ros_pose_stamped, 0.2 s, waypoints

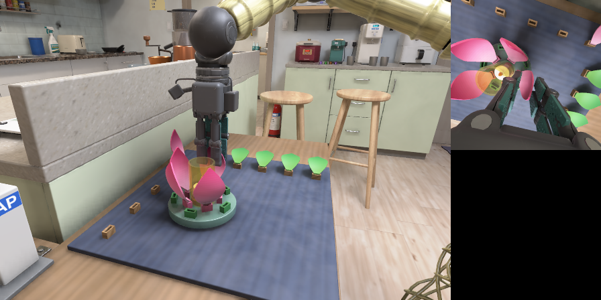R 746 -18 113, 1 2 -100, -17 -99 -2, 27. Base. Camera 652 509 331, 12 -92 -37, -99 -13 1
pose: {position: {x: 0.7461, y: -0.0181, z: 0.1134}, orientation: {x: -0.996, y: 0.085, z: -0.004, w: 0.011}}
gripper: {position: 0.0271}
base: {forward: 0.0000, left: 0.0000, turn_left: 0.000}

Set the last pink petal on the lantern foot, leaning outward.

pose: {position: {x: 0.7481, y: -0.0207, z: 0.1371}, orientation: {x: -0.993, y: 0.115, z: -0.004, w: 0.011}}
